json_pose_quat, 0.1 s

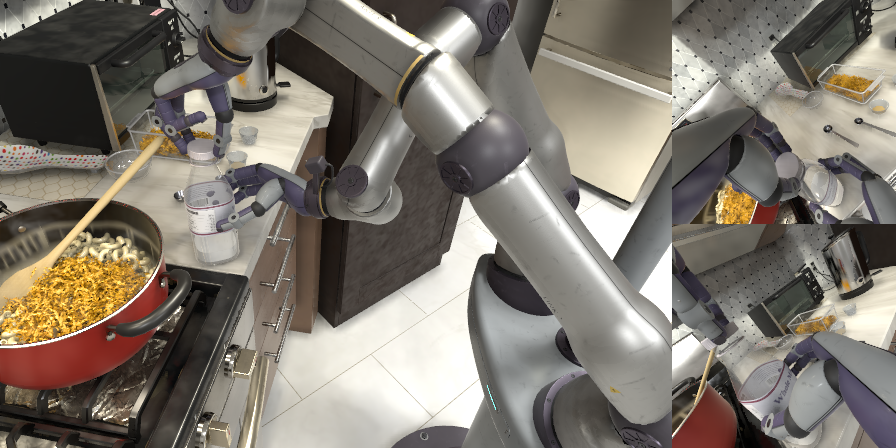R 592 -103 89, 88 33 -35, 35 -94 1, 62, tips 17 8 137, 26 88 138, 5 87 138, -15 84 134. L 606 -97 207, -3 2 -100, -94 34 3, 33, tips 17 -25 137, 25 -75 137, 6 -75 137, -11 -27 71. Camera 432 522 579, -3 -77 -64, -100 0 6
{"right": {"position": [0.592, -0.103, 0.089], "rotation": [0.099, -0.808, -0.149, -0.561], "gripper": 0.062, "thumb": [0.017, 0.008, 0.137], "index": [0.026, 0.088, 0.138], "middle": [0.005, 0.087, 0.138], "ring": [-0.015, 0.084, 0.134]}, "left": {"position": [0.606, -0.097, 0.207], "rotation": [0.004, 0.575, -0.818, -0.017], "gripper": 0.033, "thumb": [0.017, -0.025, 0.137], "index": [0.025, -0.075, 0.137], "middle": [0.006, -0.075, 0.137], "ring": [-0.011, -0.027, 0.071]}}

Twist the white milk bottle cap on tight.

{"right": {"gripper": 0.047, "thumb": [0.016, 0.020, 0.136], "index": [0.026, 0.082, 0.137], "middle": [0.005, 0.083, 0.137], "ring": [-0.015, 0.083, 0.134]}, "left": {"position": [0.606, -0.097, 0.198], "rotation": [0.015, 0.574, -0.818, -0.031], "gripper": 0.019, "thumb": [0.018, -0.051, 0.130], "index": [0.024, -0.066, 0.135], "middle": [0.005, -0.062, 0.134]}}
